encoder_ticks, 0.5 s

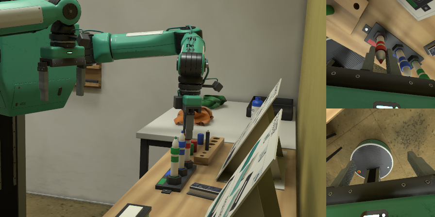R joints 106 50 -86 122 -72 98 -107, 458 -202 255, 0 0 -100, 0 -100 0, 110. L joints 99 32 -103 92 97 -82 105, 626 141 118, 0 0 -100, 72 -69 0, 23. Torso joints 528. Base. Camera 1360 -1026 453, -57 80 -19, 81 58 4
3258,2621,1069,3433,1224,3167,831,110,3174,2413,881,3099,3155,1119,3244,23,528,0,0,2048

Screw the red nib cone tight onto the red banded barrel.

3259,2620,1070,3432,1226,3168,831,110,3155,2417,910,3101,3135,1099,2473,17,527,0,0,2048
